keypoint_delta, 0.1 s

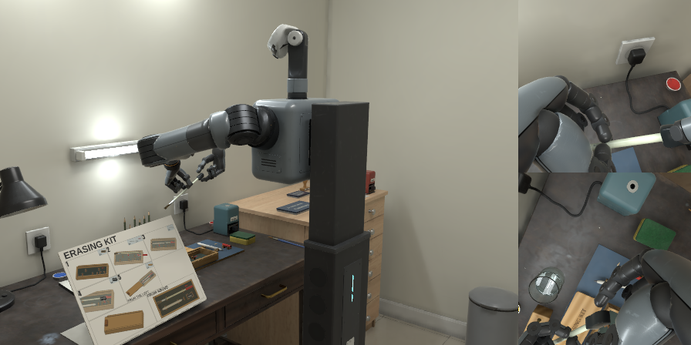R -231 401 2050, -64 52 -56, 42 85 31, 17, tips 16 22 124, 25 68 124, 6 43 68, -13 41 61. L -284 450 2006, 63 74 22, 71 -43 -56, 0, tips 17 -36 107, 24 -52 109, 6 -44 66, -13 -42 59. Base. Camera 696, 0 19 98, 100 0 0

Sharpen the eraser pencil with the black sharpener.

R500499501506494488495507513t501495500i501507500m500500506r500499505 L500500500500500499500500499t502497499i500505496m500500503r500501503 B500500500
